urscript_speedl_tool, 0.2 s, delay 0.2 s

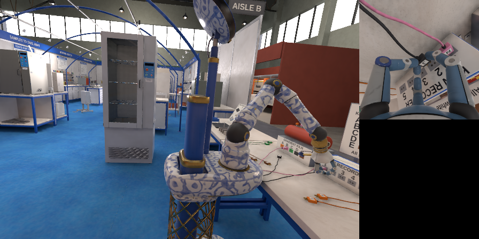R 830 423 862, 44 89 12, 84 -45 31, 16, tips 0 -10 133, 22 10 146, -14 2 144. Base. Camera 1325, 1 20 98, 100 -6 0

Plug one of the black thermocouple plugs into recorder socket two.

speedl(in_tool([0.000, 0.000, 0.000, 0.00, 0.00, 0.00]), a=5)
rq_move(252)
set_thumb([0.000, 0.000, 0.000])
set_index([0.000, 0.000, 0.000])
set_middle([0.000, 0.000, 0.000])
set_base([0.000, 0.000, 0.00])
